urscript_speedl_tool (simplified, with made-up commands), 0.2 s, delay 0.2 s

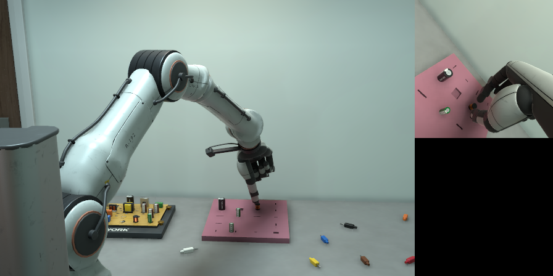R 140 521 1461, 26 97 2, 2 -3 100, 5, tips 30 45 177, 30 86 178, 8 57 91, -14 53 83, -30 54 77. Base. Camera 593, -1 23 97, 100 3 0

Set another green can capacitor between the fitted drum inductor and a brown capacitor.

speedl(in_tool([0.024, -0.034, -0.030, 0.13, -0.01, 0.50]), a=5)
rq_move(244)
set_thumb([0.000, 0.000, 0.000])
set_index([0.000, 0.000, 0.000])
set_middle([0.000, 0.000, 0.000])
set_ring([0.000, 0.000, 0.000])
set_little([0.000, 0.000, 0.000])
set_base([0.000, 0.000, 0.00])
